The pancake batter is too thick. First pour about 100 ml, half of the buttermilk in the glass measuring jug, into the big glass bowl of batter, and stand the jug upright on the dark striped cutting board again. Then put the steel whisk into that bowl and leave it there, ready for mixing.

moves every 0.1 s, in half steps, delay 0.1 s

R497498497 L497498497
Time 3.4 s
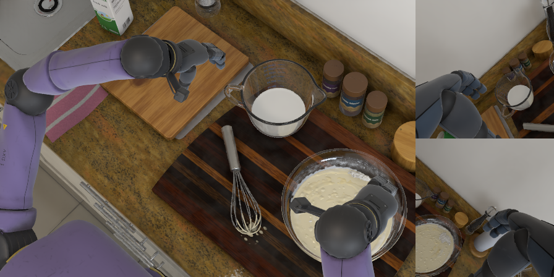C563 R536768344499600500570500572083t517489604i526592607m507592607e521769266 L468786424500600500431500428083t517511604i526408607m507408607e387780418

Lt509494502i500497499m500497499
Lt536472499i500489497m500489497
Lt551446486i500473488m500473488
Lt541426469i500472486m500472486
Lt505423459i500477485m500477485
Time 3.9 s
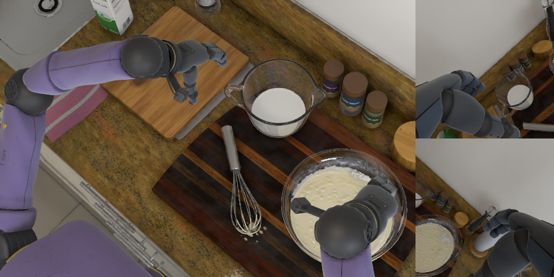C563 R536768344499600500570501572083t517489604i526592607m507592607e521769266 L468786424499600500431499428072t559479601i526391601m507391601e387780418

Lt485446469i500488490m500488490
Lt483474485i500491491m500491491
Lt491493497i500497497m500497497
Li500511509m500511509
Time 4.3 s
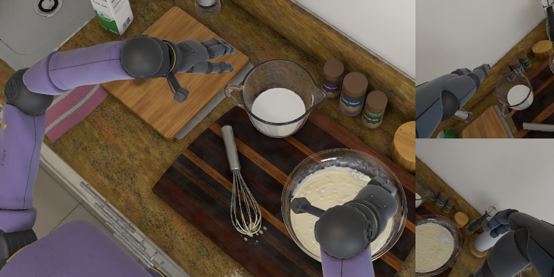C563 R536768344499600500570501572083t517489604i526592607m507592607e521769266 L468786424499600500431499428027t556415565i526373587m507373587e387780418

Lt502502502i500532516m500532516
Lt503504502i500544514m500544514
Lt503504502
hold
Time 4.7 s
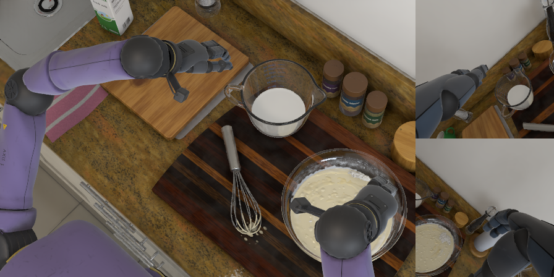C563 R536768344499600500570501572083t517489604i526592607m507592607e521769266 L468786424499600500431499428000t557417567i526406603m507406603e387780418

Li500510499m500510499
Li500505499m500505499
hold
L497502503498498496500
